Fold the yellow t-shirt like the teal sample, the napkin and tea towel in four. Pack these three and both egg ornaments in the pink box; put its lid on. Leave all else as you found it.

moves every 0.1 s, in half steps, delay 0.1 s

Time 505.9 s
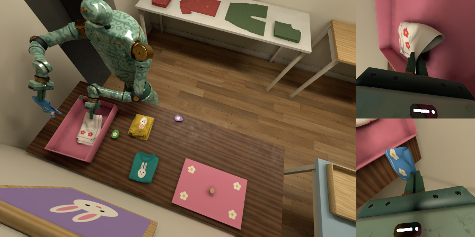C565 R291715379468570436469428438002e272688476 L349763371479566428518575563005e431743410

L494514506
L493516504
L493514504
L495508503
hold
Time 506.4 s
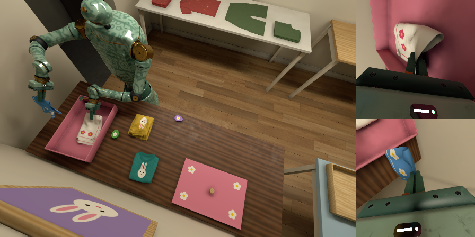C565 R291715379468570436469428438002e272688476 L347767372479566428518575563005e430744411

hold
hold
hold
L498506506507500498500
L497512510514500496500
L497516510518500495500e487496500
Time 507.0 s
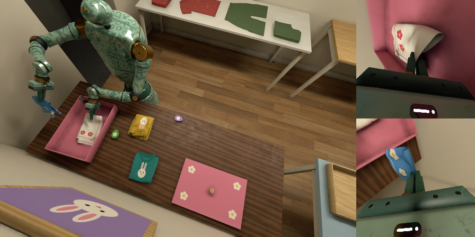C565 R291715379468570436469428438002e272688476 L346769373480569430519573566005e429744411

L500516508518500495500e490496499
L502514507516500495500e491498501
L502514507514500496500
L502514507513500498500
L500512506511500497500
